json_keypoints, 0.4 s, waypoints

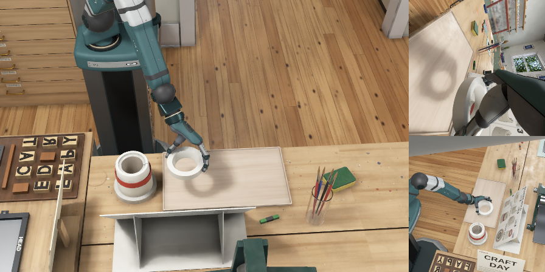R 581 290 135, 49 -22 -85, 42 91 1, 96, tips 16 -19 119, 22 111 121, 5 110 123. Camera 1578 282 1409, -66 4 -75, 6 100 0
{"arm": {"points": [522.2, 316.2, 236.8, 556.4, 237.6, 134.7, 604.7, 343.1, 135.6], "thumb": [16.2, -18.6, 119.2], "index": [21.9, 110.6, 121.2], "middle": [4.7, 110.3, 123.3]}}

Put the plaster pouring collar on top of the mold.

{"arm": {"points": [523.4, 225.3, 273.3, 544.8, 142.3, 171.2, 608.5, 239.3, 171.6], "thumb": [13.8, -9.5, 121.2], "index": [21.3, 99.2, 124.9], "middle": [4.3, 104.5, 124.6]}}
